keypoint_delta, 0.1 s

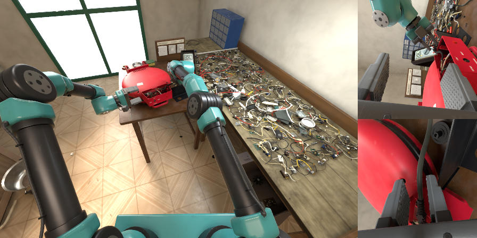R -31 603 884, -39 79 47, 59 61 -53, 26. L -232 527 648, 86 0 51, 0 100 1, 70. Camera 739, 0 75 66, 100 0 0

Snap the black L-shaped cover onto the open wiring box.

R496508504500500500500500500 L500500500
